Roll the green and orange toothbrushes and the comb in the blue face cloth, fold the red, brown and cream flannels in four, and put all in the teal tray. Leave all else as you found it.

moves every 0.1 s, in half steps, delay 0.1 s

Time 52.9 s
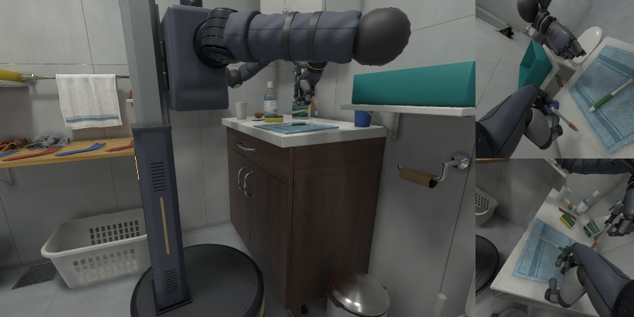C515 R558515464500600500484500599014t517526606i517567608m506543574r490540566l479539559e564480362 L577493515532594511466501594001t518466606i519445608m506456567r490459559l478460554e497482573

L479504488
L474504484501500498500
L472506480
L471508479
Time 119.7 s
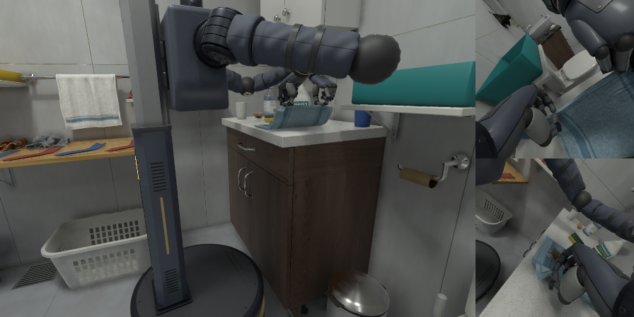C515 R546517473496599510464489593000t517541606i519554608m507545562r490543556l478542551e565489368 L586519488502600496463505593000t518461606i519445608m507455562r490457556l478459551e514492551

R511536468509500504500 L510532473509500504500
R511538471509500504500 L509534474510500503500
R510538475510500503500 L508536476509500501500
R508540479510500503500 L507538480508500503500
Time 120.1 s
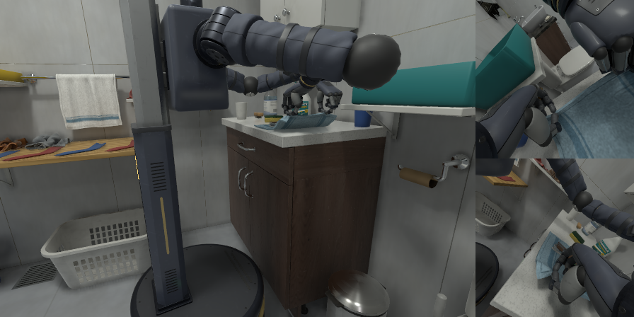C515 R549527466493598518464480591000t517541606i519554608m507545562r490543556l478542551e558491358 L588527481499600503463496593000t518461606i519445608m507455562r490457556l478459551e517493545

R507542480508500503500 L506538482508500503500
R504538484 L503536485506500502500
R503532490502500501500e491500489 L503532490506500502500e504502488
R502524494502500501500 L502524494
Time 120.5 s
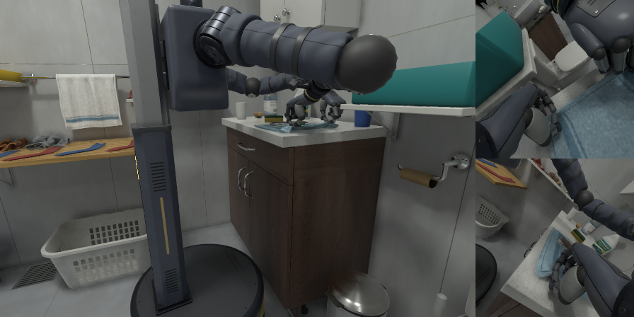C515 R550535462491597522464476590000t517541606i519554608m507545562r490543556l478542551e554492353 L589535478496600509463491592000t518461606i519445608m507455562r490457556l478459551e519494540

R501514498 L501512498
R498506499 L500506500
hold
L500500500
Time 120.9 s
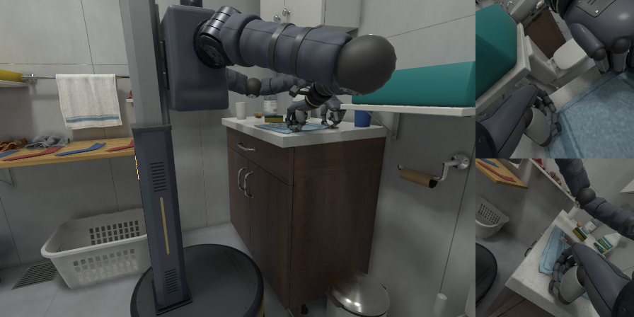C515 R550537462491597522464476590000t517541606i519554608m507545562r490543556l478542551e553492353 L589537478496600509463490592000t518461606i519445607m507455562r490457556l478459551e519495539

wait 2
Rt501503498i501497497m500500502r500499502l500499501 Lt500496497i501503497m500500503r500501502l500500501
Rt501494501i500504499m500498506r500499503l501499503 Lt500504500i500496499m500501506r500501503l501501503
Rt501489502i499510500m500499508r500498508l501497506 Lt500509501i499491500m500501510r500502508l500501505
Rt500487502i498510500m500501507r500499505l501498507 Lt500511502i499491501m500501509r500501505l500501504
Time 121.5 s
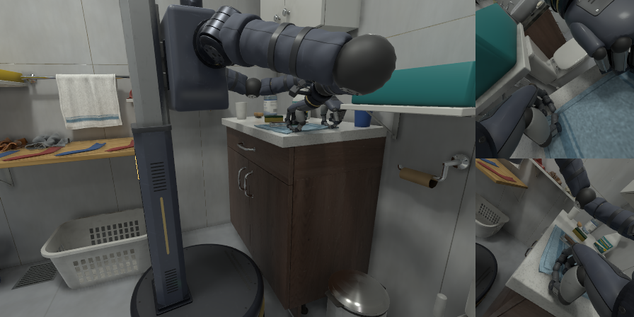C515 R550537462491597522464476590000t518537606i519558607m507543568r490541560l478540554e553492353 L589537478496600509463490592000t518464606i519441607m507456568r490459560l478460554e519495539

Rt500492501m500500506 Li499494501
Rt500497499r500500502 Lt499503499r500500502l500500502
Rt500500499m500500502
Rm500500501r500500502 Lr500500502
Rr500500502 Lr500500502l501500501
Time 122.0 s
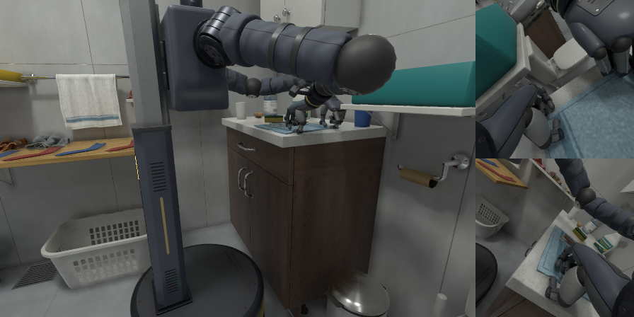C515 R550537462491597522464476590010t518529606i517565608m507544574r490540566l479539559e553492353 L589537478496600509463490592010t517471606i518435608m507457574r490460566l478460558e519495539

Li500501500
hold
Ll500501501
Rt500497500i500502500 Lt500503500i499497500
R499494502498500499500 L498492503
R498486506497500498500 L497484508i500497500l501500501
R495472514492500497500 L495472514i500499500
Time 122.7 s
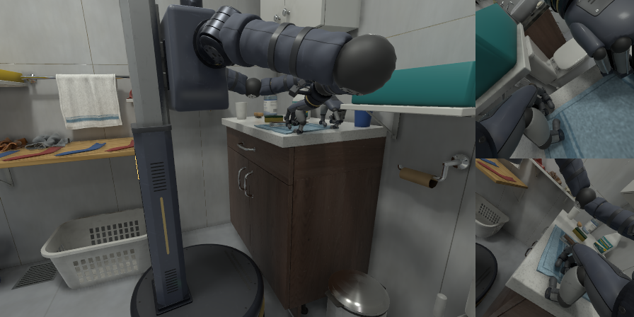C515 R550536462491597522464477590014t518527606i517567608m507544574r490540566l479539559e554492354 L589536478497600509463490592014t517474606i517433608m507457574r490460566l478461559e519494540

R491464523491500496500 L491464523
R486464537489500495500 L486464537497500500500
R481468550488500496500 L482470549496500499500
R477476560488500496500 L478478558494500498500
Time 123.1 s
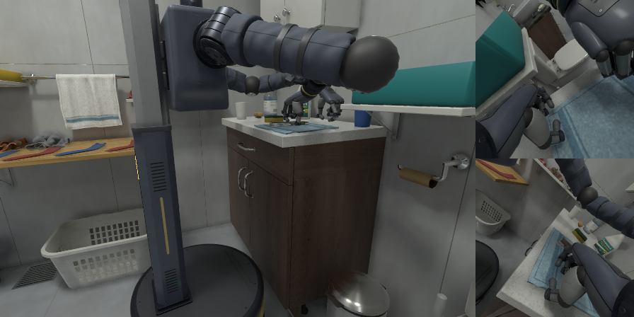C515 R547528470495599513463486592014t518526606i517567608m507544574r490540566l479539559e561492364 L586528486497600508463492593014t517474606i517432608m507457574r490460566l479461560e516492547

R475482566488500496500 L476484564494500498500
R474486567489500495500 L475486566494500498500
R474488567489500495500 L476488567494500498500e460498552
R474490567489500495500e530490598 L475492568494500498500
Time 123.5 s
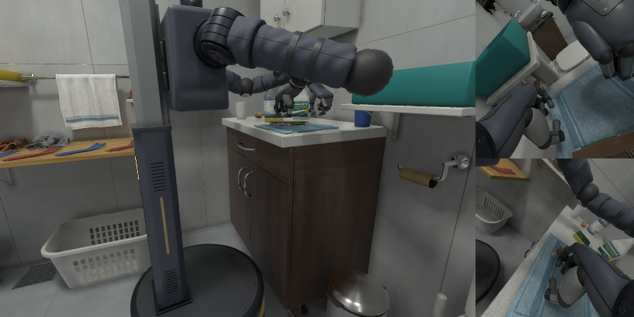C515 R542525482498600505463494593014t518526606i517567608m507544574r490540566l479539559e570494385 L581525498499600503463497593014t517474606i517432608m507457574r490460566l479461560e508493559

R473494569491500496500 L475494568492500497500
R473500569491498496500 L474502567491500499500
R474506567492498497500 L474508567494500498500
R476510567492500497500 L474510567494500498500
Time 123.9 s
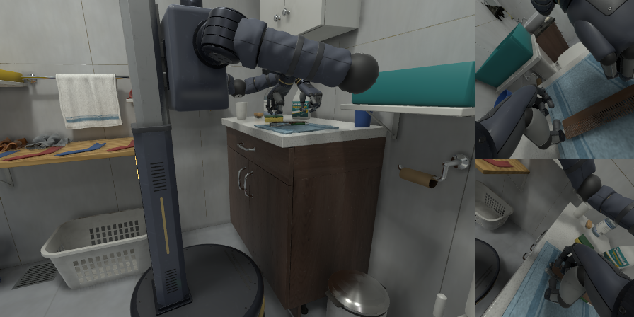C515 R536525499501600497462503593014t518526606i517567608m507544574r490540566l479539559e573492406 L575525515502600497463503593014t517474606i517432608m507457574r490460566l479461560e497495568

R475516566492500497500 L476512567492500497500
R474518563495500496500 L478518565492500497500
R478522558495500496500 L477524560494500498500
R483528547497500498500 L481528548
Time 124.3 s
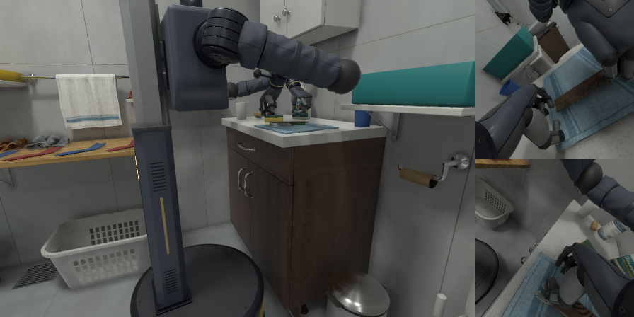C515 R531529513503600491462510592014t518526606i517567608m507544574r490540566l479539559e571493424 L570529529504600492463509592014t517474606i517432608m507457574r490460566l479461560e487498574

R487532535 L487530535497500500500
R493526520 L493526520
R496518509500500500500 L497516510
L499508504
